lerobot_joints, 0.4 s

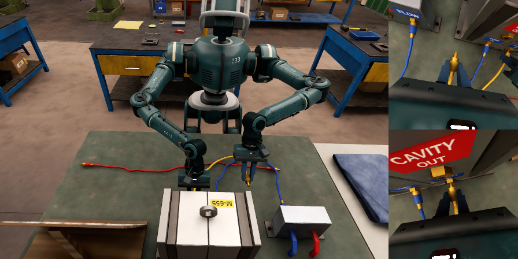R joints 80 22 -88 71 62 -70 55, 638 -117 906, 42 -1 -91, -2 -100 0, 18. L joints 98 23 -101 87 -104 73 -112, 577 78 982, 39 -1 -92, 1 -100 1, 18. Torso joints 395. Base. Camera 1055 -124 1639, -74 1 -67, -1 100 2
{"right_j1.pos": 80.1, "right_j2.pos": 22.3, "right_j3.pos": -88.0, "right_j4.pos": 71.3, "right_j5.pos": 61.6, "right_j6.pos": -70.3, "right_j7.pos": 54.6, "right_grip.pos": 16, "left_j1.pos": 97.9, "left_j2.pos": 23.4, "left_j3.pos": -100.6, "left_j4.pos": 87.0, "left_j5.pos": -103.6, "left_j6.pos": 72.6, "left_j7.pos": -112.5, "left_grip.pos": 16, "t1.pos": 395.4, "forward.pos": 0.0, "left.pos": 0.0, "turn_left.pos": 0.0}

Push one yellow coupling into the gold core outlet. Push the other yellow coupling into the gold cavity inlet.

{"right_j1.pos": 80.2, "right_j2.pos": 21.7, "right_j3.pos": -87.8, "right_j4.pos": 69.8, "right_j5.pos": 61.7, "right_j6.pos": -69.8, "right_j7.pos": 53.6, "right_grip.pos": 0, "left_j1.pos": 97.8, "left_j2.pos": 23.3, "left_j3.pos": -100.6, "left_j4.pos": 86.8, "left_j5.pos": -103.6, "left_j6.pos": 72.6, "left_j7.pos": -112.6, "left_grip.pos": 0, "t1.pos": 395.4, "forward.pos": 0.1, "left.pos": 0.0, "turn_left.pos": 0.0}
